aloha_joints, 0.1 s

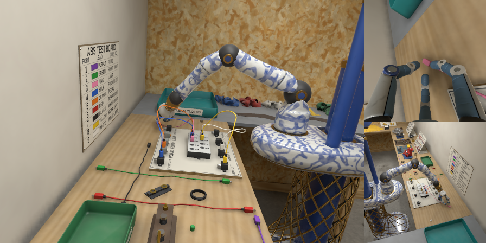R joints 2 61 -16 82 -73 26 -59, 673 -284 48, 34 -67 -66, -31 58 -75, 27, tips 0 -21 146, 19 10 146, -19 11 146. Torso joints 597. Base. Camera 524 1164 516, 2 -95 -31, -100 -5 8
[0.038, 1.067, -0.278, 1.426, -1.280, 0.455, -1.036, 0.19, 0.000, -0.021, 0.146, 0.019, 0.010, 0.146, -0.019, 0.011, 0.146, 0.597, 0.000, 0.000, 0.000]

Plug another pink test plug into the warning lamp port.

[0.043, 1.079, -0.277, 1.413, -1.279, 0.454, -1.038, 0.19, 0.000, -0.022, 0.146, 0.019, 0.010, 0.146, -0.019, 0.011, 0.146, 0.597, 0.000, 0.000, 0.000]
